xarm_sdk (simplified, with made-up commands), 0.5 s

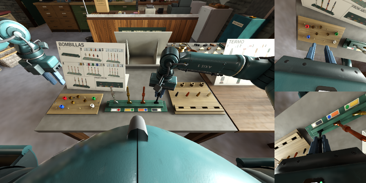R 405 -113 111, 0 0 -100, 25 97 0, 14. L 421 377 190, 0 0 -100, 0 -100 0, 30. Base. Head 0 50. Camera 106 0 492, 64 0 -77, 0 -100 0
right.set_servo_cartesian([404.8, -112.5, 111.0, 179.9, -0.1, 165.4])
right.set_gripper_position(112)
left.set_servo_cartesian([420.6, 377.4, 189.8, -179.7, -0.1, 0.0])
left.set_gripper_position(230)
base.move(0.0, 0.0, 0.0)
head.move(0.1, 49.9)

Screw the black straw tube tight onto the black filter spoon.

right.set_servo_cartesian([404.8, -112.5, 111.0, 180.0, 0.0, 165.4])
right.set_gripper_position(220)
left.set_servo_cartesian([420.9, 377.0, 189.7, -179.7, -0.1, 0.1])
base.move(-0.3, -0.2, 0.0)
